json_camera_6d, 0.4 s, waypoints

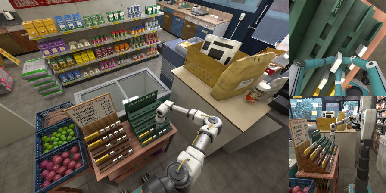R 131 296 1166, -3 64 77, 52 67 -53, 10, tips 0 -13 200, 8 7 201, -8 7 201. Base. Camera 1184, 0 -65 -76
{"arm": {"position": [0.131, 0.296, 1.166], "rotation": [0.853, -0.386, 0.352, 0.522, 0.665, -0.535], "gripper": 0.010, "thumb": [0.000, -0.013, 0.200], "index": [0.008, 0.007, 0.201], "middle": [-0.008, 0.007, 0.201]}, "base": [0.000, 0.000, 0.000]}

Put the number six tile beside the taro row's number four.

{"arm": {"position": [0.131, 0.303, 1.175], "rotation": [0.853, -0.386, 0.351, 0.521, 0.667, -0.533], "gripper": 0.000, "thumb": [0.000, 0.005, 0.194], "index": [-0.004, -0.006, 0.195], "middle": [0.002, -0.005, 0.196]}, "base": [0.000, 0.000, 0.000]}
